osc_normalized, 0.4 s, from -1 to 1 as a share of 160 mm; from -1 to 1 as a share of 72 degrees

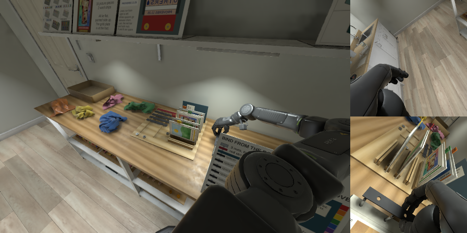R 231 -601 77, 0 0 -100, 94 35 0, 17, tips 15 29 124, 23 62 126, 6 62 126, -10 43 56, -22 42 51. L 275 380 344, 0 0 -100, -87 -50 0, 96, tips 15 12 123, 21 -106 124, 4 -106 125, -13 -107 122, -28 -104 102. Base. Head -43 39. Camera 52 -60 618, 57 -53 -62, -68 -73 0

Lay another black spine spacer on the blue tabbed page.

[-0.073, 0.069, -0.028, -0.010, -0.003, -0.017, 0.95, 0.000, 0.000, 0.000, 0.000, 0.000, 0.000, 0.000, 0.000, 0.000, 0.000, 0.000, 0.000, 0.000, 0.000, 0.000, 0.000, 0.000, 0.000, 0.000, 0.000, 0.000, -1.00, 0.000, 0.000, 0.000, 0.000, 0.000, 0.000, 0.000, 0.000, 0.000, 0.000, 0.000, 0.000, 0.000, 0.000, 0.000, 0.000, 0.000, 0.000, 0.000, 0.000]
